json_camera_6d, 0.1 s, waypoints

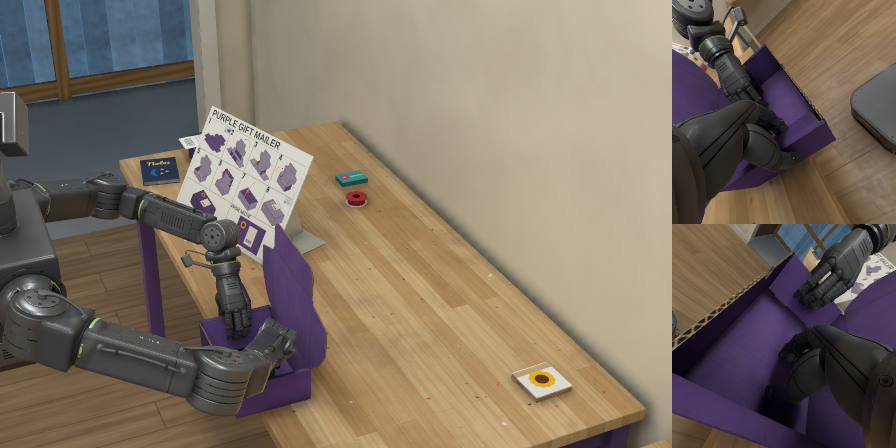R -148 328 2079, 5 85 52, -29 -49 82, 40, tips 13 12 104, 18 65 106, 3 66 105, -10 66 102, -23 68 92. L -240 224 2181, -12 82 57, -43 -56 71, 36, tips 14 -23 105, 17 -71 107, 3 -74 105, -11 -78 102, -23 -78 91. Base. Camera 2118, 0 -87 -50
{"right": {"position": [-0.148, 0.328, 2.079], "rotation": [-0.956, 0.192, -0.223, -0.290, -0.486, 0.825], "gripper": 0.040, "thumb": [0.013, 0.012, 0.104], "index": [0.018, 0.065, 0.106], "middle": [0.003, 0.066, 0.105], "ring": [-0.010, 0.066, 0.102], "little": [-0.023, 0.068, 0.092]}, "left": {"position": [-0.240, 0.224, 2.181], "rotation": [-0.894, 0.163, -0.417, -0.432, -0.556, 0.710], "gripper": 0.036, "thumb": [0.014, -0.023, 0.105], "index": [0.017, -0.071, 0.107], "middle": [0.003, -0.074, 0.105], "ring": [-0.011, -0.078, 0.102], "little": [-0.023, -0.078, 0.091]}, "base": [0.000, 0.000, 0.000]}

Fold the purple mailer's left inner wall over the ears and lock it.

{"right": {"position": [-0.149, 0.344, 2.085], "rotation": [-0.955, 0.192, -0.226, -0.291, -0.459, 0.840], "gripper": 0.050, "thumb": [0.013, 0.011, 0.105], "index": [0.019, 0.081, 0.105], "middle": [0.003, 0.066, 0.105], "ring": [-0.010, 0.066, 0.102], "little": [-0.023, 0.067, 0.092]}, "left": {"position": [-0.238, 0.234, 2.188], "rotation": [-0.900, 0.156, -0.407, -0.421, -0.554, 0.718], "gripper": 0.045, "thumb": [0.012, -0.008, 0.104], "index": [0.017, -0.069, 0.105], "middle": [0.003, -0.069, 0.105], "ring": [-0.011, -0.070, 0.102], "little": [-0.024, -0.073, 0.092]}, "base": [0.000, 0.000, 0.000]}
